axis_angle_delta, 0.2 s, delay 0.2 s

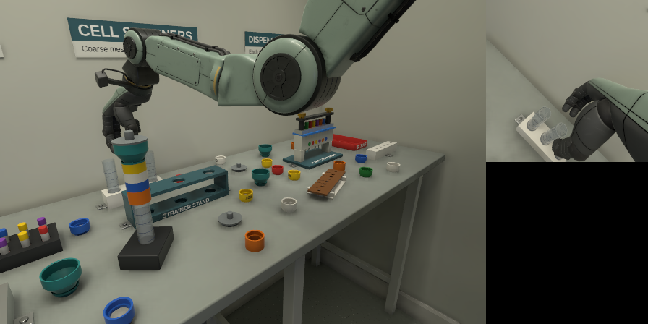R 797 -31 137, 0 0 -100, 99 -11 0, 57, tips 20 18 149, 30 94 150, 8 95 149, -14 49 80. Base. Camera 186 356 320, 52 -79 -33, -84 -54 -3

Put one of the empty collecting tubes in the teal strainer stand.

position: -0.3 -0.4 -1.2; gripper: 2.9; thumb: 0.0 1.5 0.0; index: 0.0 -1.6 0.0; middle: 0.0 -1.5 0.0; ring: 0.0 0.0 -0.1
